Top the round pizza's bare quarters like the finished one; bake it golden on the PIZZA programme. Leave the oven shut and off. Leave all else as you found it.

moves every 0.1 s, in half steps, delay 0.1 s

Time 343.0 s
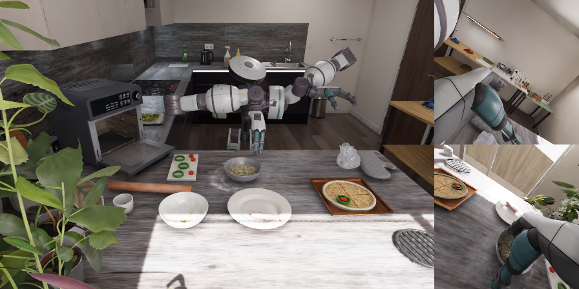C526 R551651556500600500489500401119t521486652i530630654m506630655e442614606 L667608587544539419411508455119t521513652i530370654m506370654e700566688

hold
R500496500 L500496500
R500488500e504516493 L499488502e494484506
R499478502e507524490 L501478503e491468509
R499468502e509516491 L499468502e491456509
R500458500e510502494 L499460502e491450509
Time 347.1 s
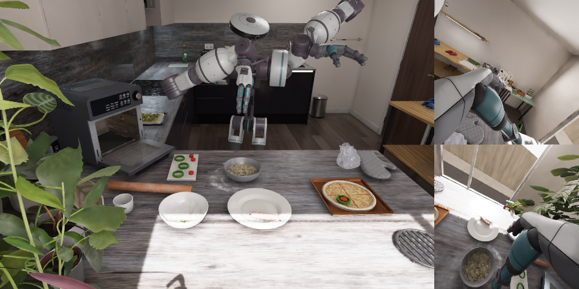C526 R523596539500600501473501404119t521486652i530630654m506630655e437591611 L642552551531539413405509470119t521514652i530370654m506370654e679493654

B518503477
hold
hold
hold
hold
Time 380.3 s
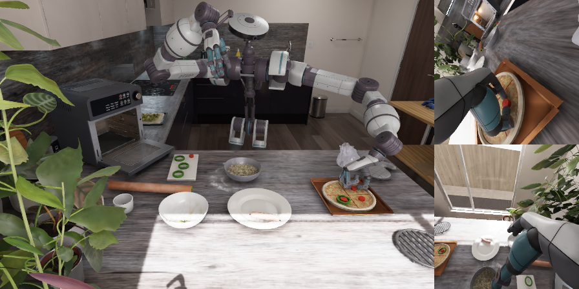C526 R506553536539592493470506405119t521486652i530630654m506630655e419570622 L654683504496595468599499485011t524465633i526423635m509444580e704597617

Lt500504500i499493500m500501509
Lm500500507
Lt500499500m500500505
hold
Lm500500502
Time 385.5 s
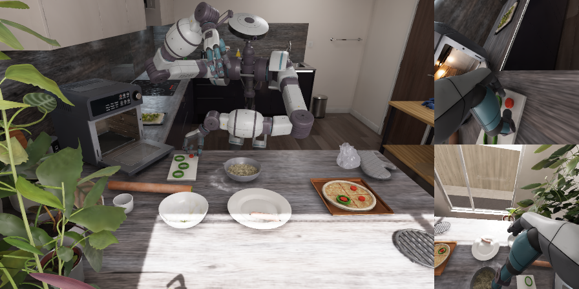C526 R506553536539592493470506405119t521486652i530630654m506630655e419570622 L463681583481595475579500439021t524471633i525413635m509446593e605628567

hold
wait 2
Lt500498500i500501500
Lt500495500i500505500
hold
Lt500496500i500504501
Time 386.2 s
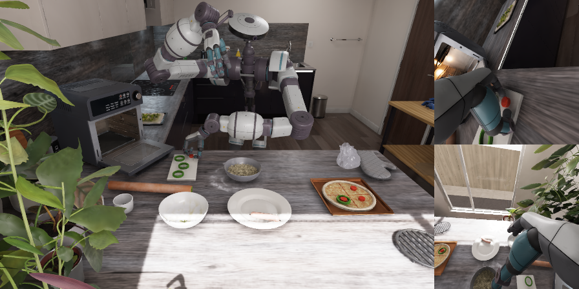C526 R506553536539592493470506405119t521486652i530630654m506630655e419570622 L463683583481595475579500439017t524468633i525416635m509446593e605629567

Li500504501
Li501505500
Lt500498500i501505500
Lt500497500i501505500
Lt500501500i500501500
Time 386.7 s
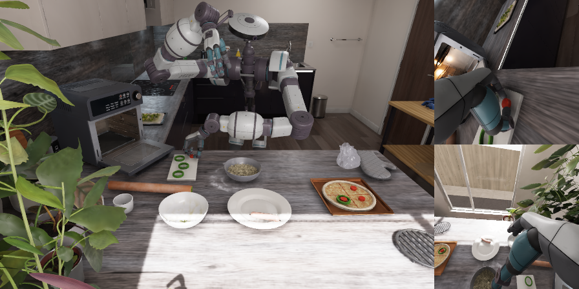C526 R506553536539592493470506405119t521486652i530630654m506630655e419570622 L463683583481595475579500439010t524465634i526422635m509446593e605629567

Lt500499499i500502499m500500498
Lt500498498i500502498m500501496
Lt500496499i500503499
Lm500500496
Lt500499500i500502500m500500496
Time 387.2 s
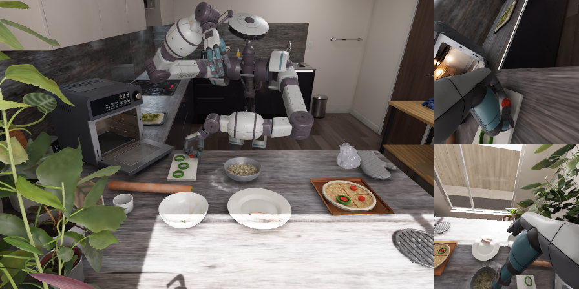C526 R506553536539592493470506405119t521486652i530630654m506630655e419570622 L463683583481595475579500439009t524464633i526423635m509446589e605629567

hold
Lm500499498
Lt501498499m500499499
hold
L501496498
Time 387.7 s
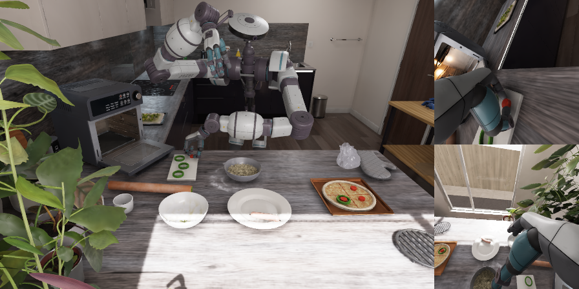C526 R506553536539592493470506405119t521486652i530630654m506630655e419570622 L463683583481595475579500439009t524464633i526424635m509445585e605629567

L504472497
L512444495500498500500
L529420488500494500500e527452483
L550414479500490500500
L576430464500486500500
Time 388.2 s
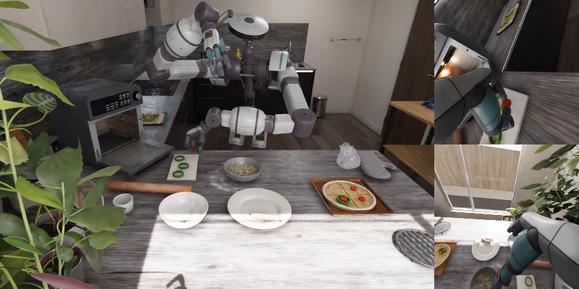C526 R506553536539592493470506405119t521486652i530630654m506630655e419570622 L468670581481595474581500441009t525464633i526424635m509445585e611620564

L599456455501482498500
L614482448501478498500t500498500i501503499
L618494445500476500500t500497500m500500499e623484525
L620502446500476500500t500497499i501504499m500500498e623482532
L618500445500476500500t500496499e618480538
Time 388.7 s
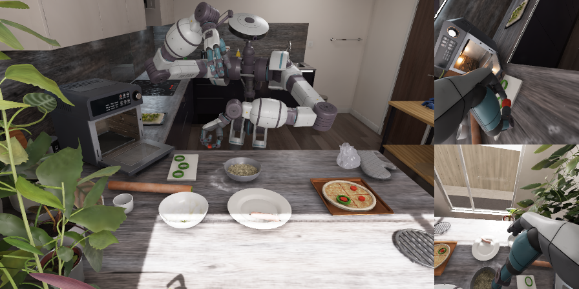C526 R506553536539592493470506405119t521486652i530630654m506630655e419570623 L496662568486595471590500457008t524463633i527424635m509445585e641615569

L618500445501476498500m500500498e613482543
L619500444501478498500i500503499e609478547
L620502446501478498500t500497499e604476551
L619500444500476500500t500498499i500502499m500500501e599474556
L618500445500476500500e593474559
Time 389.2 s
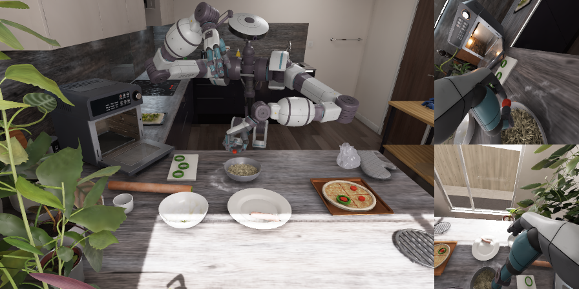C526 R506553536539592493470506405119t521486652i530630654m506630655e419570622 L528662553493595469597500477007t524463633i527425635m509445582e670609582

L618500445500476500500m500500502e585472562
L618500445501476498500e578470562
L619500444501476498500e572468561
L619500444498476499500e565470560
L619500444498476499500e559470559
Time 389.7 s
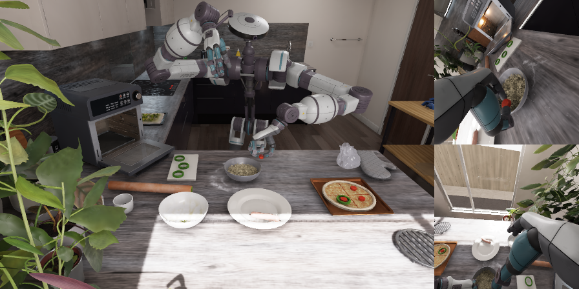C526 R506553536539592493470506405119t521486652i530630654m506630655e419570623 L556662540499595468600500497007t524463633i527425635m509445584e687603596

L619500444500476500500e553470558
L619498444500476500500
L618502445501476498500
L618500445499476497500
L619500444498476499500
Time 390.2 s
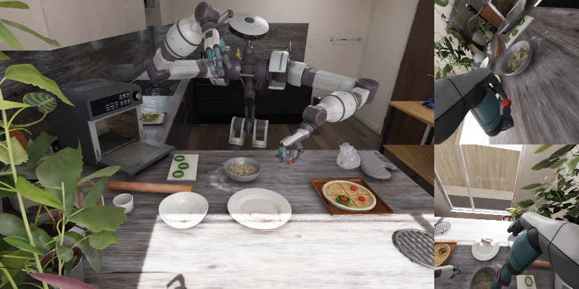C526 R506553536539592493470506405119t521486652i530630654m506630655e419570623 L592662523507595469598500521007t524463633i527425635m509445584e703594613

L619500444500476500500
L618502445500478500500
L615508446498478499500
L606532450498480499500
L592554456499482497500
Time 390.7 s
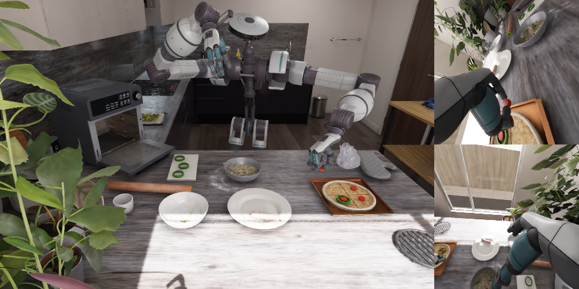C526 R506553536539592493470506405119t521486652i530630654m506630655e419570623 L623663509513595471591500541007t524463633i527425635m509445584e708591622

L564562469499488497500
L540558481500492500500t501497499i501503499
L518536492t501496499m500500499e497500494
Lt500497499i500503499
Lm500501500
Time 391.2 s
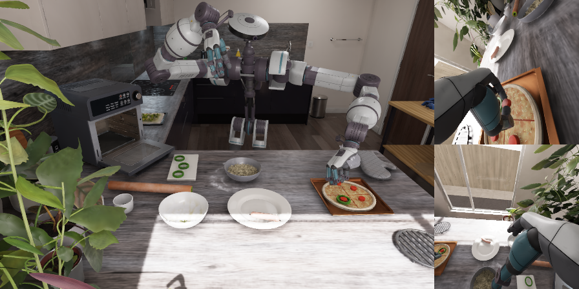C526 R506553536539592493470506405119t521486652i530630654m506630655e419570622 L636676503515595473587500548007t525463633i527425635m509445584e708592621

Lm500500501
hold
L498502499
L498510499
L493526501
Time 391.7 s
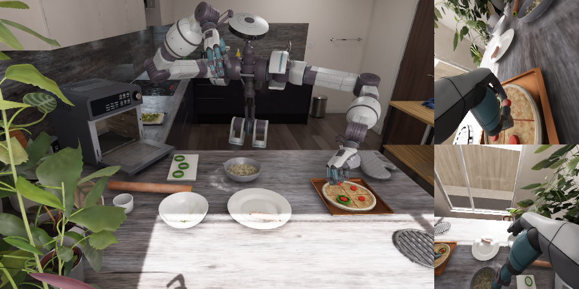C526 R506553536539592493470506405119t521486652i530630654m506630655e419570623 L636676503516595473587500549007t524463633i527425635m509445585e708592621

L493534501
L497534501
L500522500
L500510500
hold
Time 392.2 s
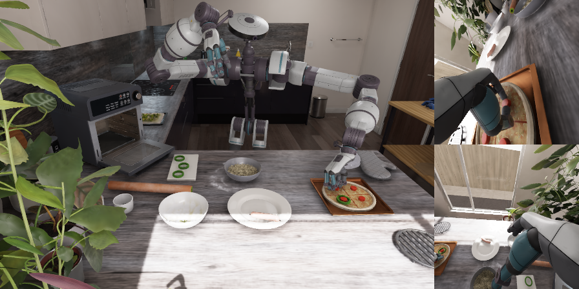C526 R506553536539592493470506405119t521486652i530630654m506630655e419570622 L635683503516595473587499549007t524463633i527425635m509445585e706594620

hold
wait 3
L498498499
hold
hold
hold
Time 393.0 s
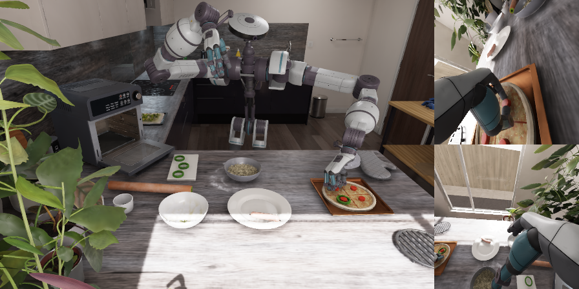C526 R506553536539592493470506405119t521486652i530630654m506630655e419570622 L635683503516595473587500549007t524463633i527425635m509445585e706594619

Lt500499500i500501500
Lt500501500i500501500
L500498500i500499500
hold
Lt500501500i500498500
Lt500502500
Lt500506501i499495499
Lt500508500i499491499m500500504
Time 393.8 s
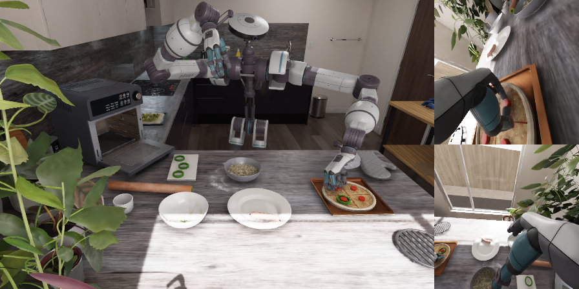C526 R506553536539592493470506405119t521486652i530630654m506630655e419570622 L635683503516595472587500549011t524465633i526422636m509445585e706594619

Lt500506500i499491499m500500506
Lt500502499i499494500m500500506
Lt500499500m500500504
hold
hold
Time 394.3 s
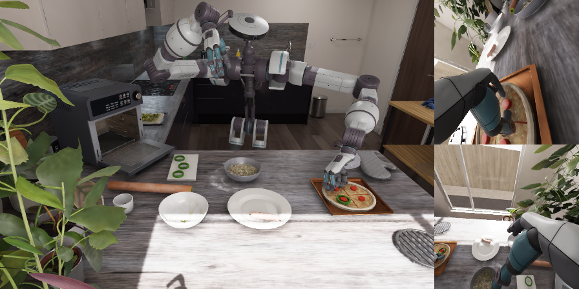C526 R506553536539592493470506405119t521486652i530630654m506630655e419570622 L635683503516595473587500549021t524471633i525413635m509446592e706594619

Lm500500501
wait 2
L499488502
L496468503
L487446502
L474434506
L467434507
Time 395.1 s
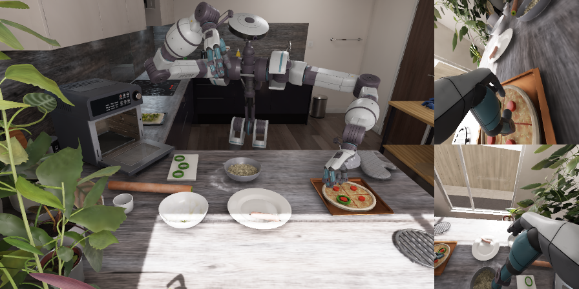C526 R506553536539592493470506405119t521486652i530630654m506630655e419570622 L634677503516595472587500548021t524471633i525413635m509446593e707592620

L470444504
L480464503
hold
hold
L500500500
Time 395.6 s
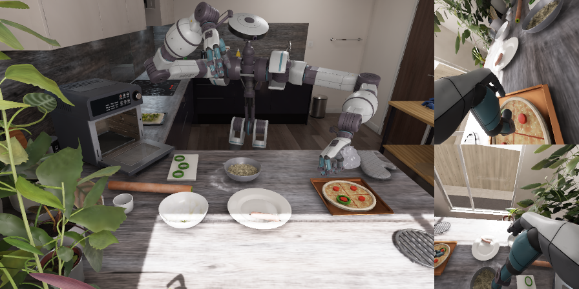C526 R506553536539592493470506405119t521486652i530630654m506630655e419570622 L628665504516595472587499549021t524471633i525413635m509446593e707591620

hold
hold
hold
Lt501502505i499496507
Lt501513515i497483517
Lt501526519i497468517
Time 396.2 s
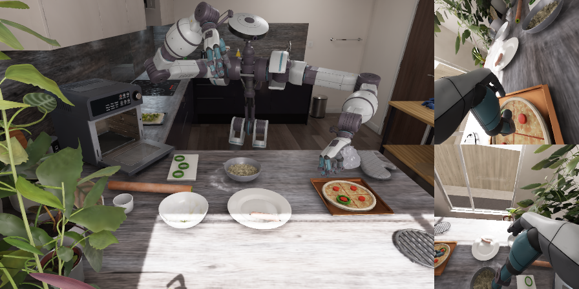C526 R506553536539592493470506405119t521486652i530630654m506630655e419570622 L628665504516595472587500549029t525475640i523406644m509446593e707591620

Lt500536513i498469510
Lt499529504i500477501
Lt497516499
Lt497506498
hold
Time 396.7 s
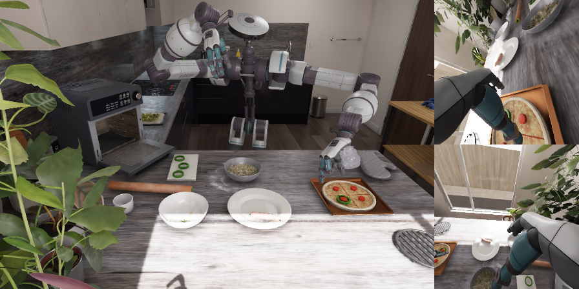C526 R506553536539592493470506405119t521486652i530630654m506630655e419570622 L628665504516595472587500549083t522512652i522371653m509446593e707591620

hold
hold
hold
L468494505t500492502i500502501
L435488511t500489502i500505502
L407484516t500487501i500509501
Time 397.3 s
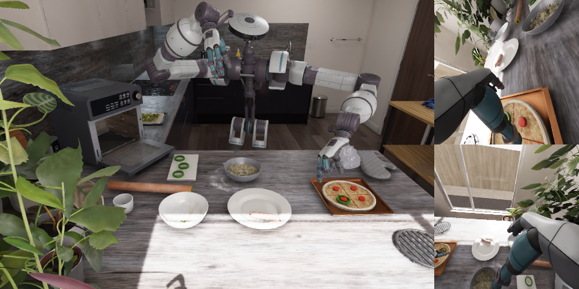C526 R506553536539592493470506405119t521486652i530630654m506630655e419570622 L621663506516595473587500549077t522507653i522373654m509446593e706592618

L397482519500502500500t500488500i500510501
L389482520500506500500t500490500i500510500e470514454
L389486520498510499500t500490500i500509500e464512449
L390490523498514499500i500510500
L390494523500518500500t500495500i500511500
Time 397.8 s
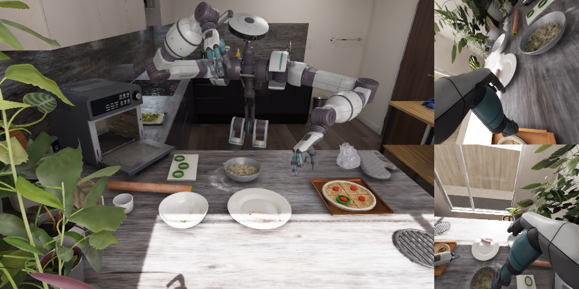C526 R506553536539592493470506405119t521486652i530630654m506630655e419570622 L596660510515595471590499544054t522492653i522389655m509446593e700595609

L391500521500522500500t500496500i500504500
L391500521500524500500i500504500
L390498523499524502500t499500500
L388498522499522502500t500496500i500506500m500500497e443518446
L391498521500522500500t500499500i500501500m499500500e438514446
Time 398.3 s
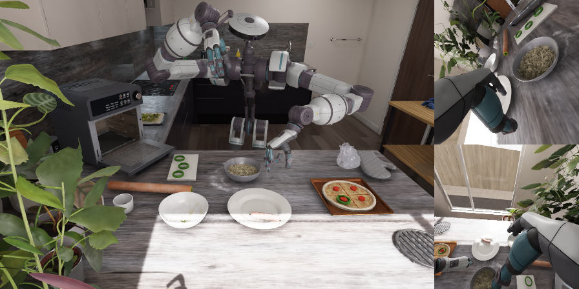C526 R506553536539592493470506405119t521486652i530630654m506630655e419570622 L563659517508594468597500523045t521487653i522398655m509446592e684603592

L391496521500522500500t500497500i499503500m499500500e434516446
L391498521500522500500t500501500i500498500m500500502e432518450
L391502521500524500500e427518450
L389496520499524502500t500501500i500498500e424514452
L391498521499522502500e422516456
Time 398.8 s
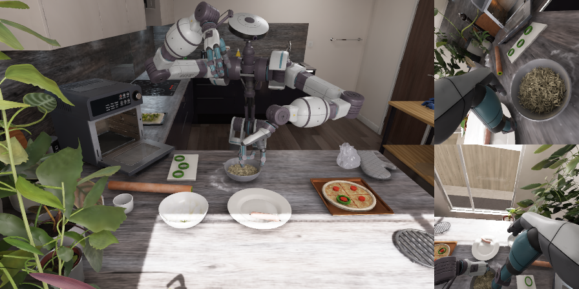C526 R506553536539592493470506405119t521486652i530630654m506630655e419570622 L534658522501594467600499502044t522486653i522398655m508446593e665607578

L391496521497522501500e418514458
L391498521497522501500e414512458
L391498521500522500500e412510462
L391498521500522500500e407508466
L389496520499524502500e405506469
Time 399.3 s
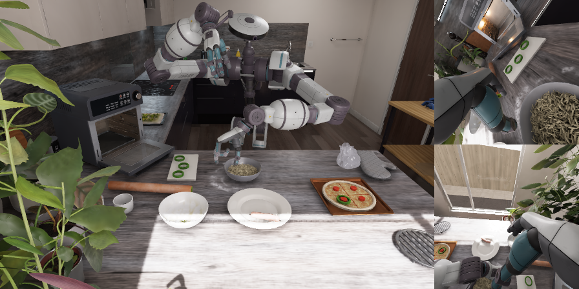C526 R506553536539592493470506405119t521486652i530630654m506630655e419570622 L504658528494594467598499482044t522486653i522398655m508446593e641610568

L391500521499524502500e403506473
L393500522500522500500
L391494521497522501500
L391498521497522501500
L391506521499522502500e396504492
